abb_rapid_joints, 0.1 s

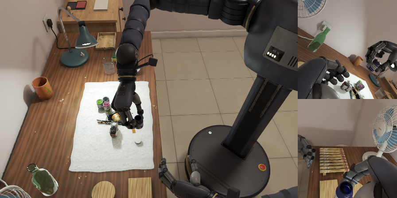R joints 86 69 -95 101 101 -33 17, 568 -249 1030, -2 45 -89, 96 26 10, 26, tips 15 23 124, 24 64 125, 6 64 126, -11 43 56, -22 42 51. L joints 66 16 -91 49 -7 55 154, 574 -74 990, -61 -78 -16, -79 62 -1, 67, tips 15 -6 124, 21 -88 125, 4 -88 125, -13 -89 122, -28 -90 109. Torso joints 747. Camera 868 73 1653, -48 -44 -76, -67 74 0
T_ROB_R: MoveAbsJ [85.7,68.6,-95.2,100.9,100.6,-33.1,16.8], vmax, fine, tool0;
T_ROB_R: g_MoveTo 26.0;
T_ROB_R: Set_thumb [14.8,23.2,124.3];
T_ROB_R: Set_index [23.8,64.3,125.3];
T_ROB_R: Set_middle [6.3,64.1,125.6];
T_ROB_R: Set_ring [-10.6,42.6,55.6];
T_ROB_R: Set_little [-22.2,42.1,50.6];
T_ROB_L: MoveAbsJ [66.4,16.0,-91.2,49.1,-6.8,54.9,153.8], vmax, fine, tool0;
T_ROB_L: g_MoveTo 67.3;
T_ROB_L: Set_thumb [14.6,-5.7,124.3];
T_ROB_L: Set_index [20.7,-88.3,125.2];
T_ROB_L: Set_middle [4.2,-87.6,125.2];
T_ROB_L: Set_ring [-12.5,-88.8,122.0];
T_ROB_L: Set_little [-27.6,-90.1,108.9];
Set_torso [747.4];

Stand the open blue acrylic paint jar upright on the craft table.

T_ROB_R: MoveAbsJ [85.7,70.1,-99.3,103.7,75.6,-29.3,47.3], vmax, fine, tool0;
T_ROB_R: g_MoveTo 11.1;
T_ROB_R: Set_thumb [15.8,37.2,121.3];
T_ROB_R: Set_index [22.8,57.8,123.3];
T_ROB_R: Set_middle [5.9,57.3,123.3];
T_ROB_R: Set_ring [-10.8,42.8,55.5];
T_ROB_R: Set_little [-21.6,41.6,51.0];
T_ROB_L: MoveAbsJ [66.0,21.7,-90.7,54.5,-6.5,53.2,153.5], vmax, fine, tool0;
T_ROB_L: g_MoveTo 67.7;
T_ROB_L: Set_thumb [14.7,-5.8,124.4];
T_ROB_L: Set_index [21.4,-88.7,125.2];
T_ROB_L: Set_middle [4.4,-87.8,125.1];
T_ROB_L: Set_ring [-12.5,-89.0,122.0];
T_ROB_L: Set_little [-27.4,-89.6,109.1];
